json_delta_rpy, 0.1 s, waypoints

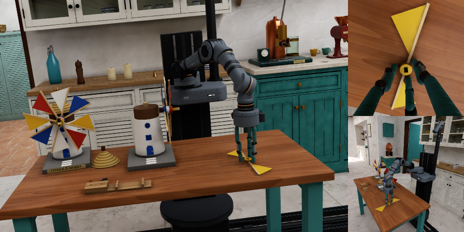R 641 155 21, 0 0 -100, -86 50 0, 44. Base. Camera 2079 -227 583, -97 7 -24, 9 99 -9

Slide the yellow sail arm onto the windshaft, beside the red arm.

{"arm": {"position": {"x": 0.3, "y": 0.0, "z": -4.9}, "rotation": {"roll": -0.2, "pitch": -0.1, "yaw": -0.2}}, "base": {"forward": 0.0, "left": 0.2, "turn_left": 0.0}}
